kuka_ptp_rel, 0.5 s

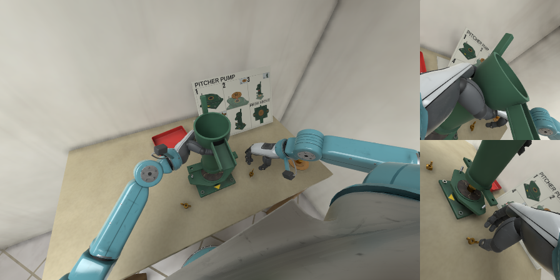R joints -41 66 16 133 43 -42 19, 325 -340 90, 0 0 -100, 93 36 0, 30, tips 15 24 124, 24 69 126, 6 70 125. L joints 30 2 -48 95 69 -36 50, 387 -201 251, -43 -90 -1, -90 42 15, 59, tips 0 -12 122, 22 -86 124, 6 -86 125. Torso joints 321. Base. Head -28 50. Camera 133 -36 611, 57 -30 -77, -46 -89 0

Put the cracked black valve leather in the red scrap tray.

R: PTP_REL {A1 4.61, A2 0.54, A3 -4.00, A4 0.77, A5 -3.30, A6 -0.68, A7 1.10}
R: GRIP(34.1)
R: SET_thumb({thumb_x -0.2, thumb_y -3.8, thumb_z 0.0})
R: SET_index({index_x 0.0, index_y 5.2, index_z 0.0})
R: SET_middle({middle_x 0.0, middle_y 3.9, middle_z 0.0})
L: PTP_REL {A1 1.16, A2 3.82, A3 -0.51, A4 1.95, A5 3.11, A6 0.91, A7 0.31}
L: GRIP(43.9)
